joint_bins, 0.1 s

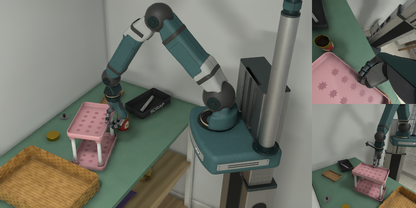R joints 36 37 113 32 165, 435 -281 176, 53 -19 -82, -77 30 -57, 3, tips 16 37 124, 22 54 126, 4 55 125. Torso joints 769. Base. Camera 495 1220 1289, -14 -81 -56, -99 17 0

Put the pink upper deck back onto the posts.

128 129 128 127 128 0 128 128 128 128 128 128 128 128 128 128 128 128 128
